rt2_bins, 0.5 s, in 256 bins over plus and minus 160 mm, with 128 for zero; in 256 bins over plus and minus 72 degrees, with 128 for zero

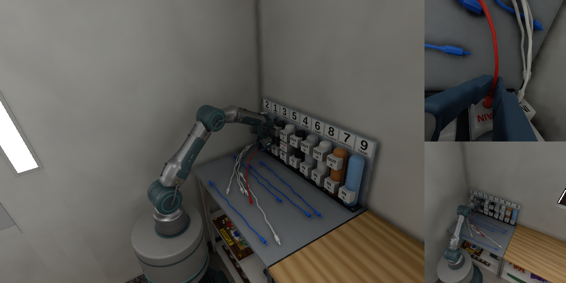R 695 209 61, 10 40 -91, 2 91 41, 7. Base. Camera -54 -887 867, 33 82 -48, 89 -43 -13

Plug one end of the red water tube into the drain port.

0 128 128 129 128 128 128 196 128 128 128
